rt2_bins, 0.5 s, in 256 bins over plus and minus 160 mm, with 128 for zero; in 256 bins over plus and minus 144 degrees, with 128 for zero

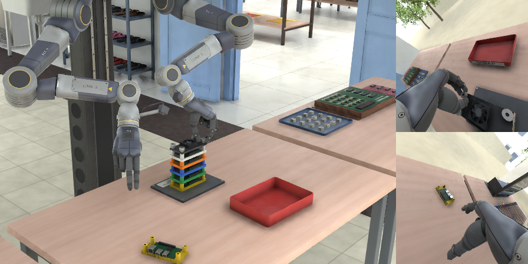R 437 -275 947, 0 0 -100, 74 -68 0, 96, tips 15 -12 123, 24 105 124, 6 106 125, -10 40 66, -22 39 60. L 402 48 961, 0 0 -100, -67 -74 0, 11, tips 14 -32 124, 24 -58 125, 6 -58 125, -10 -43 56, -22 -42 51. Base. Camera 1619 -1250 1686, -64 67 -37, 72 69 1

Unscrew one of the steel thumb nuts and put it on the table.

0 128 128 128 128 128 128 0 128 128 128 128 128 128 128 128 128 128 128 128 128 128 128 128 129 128 128 128 84 201 128 132 128 128 124 128 128 124 128 128 128 128 128 128 128 128 128 128
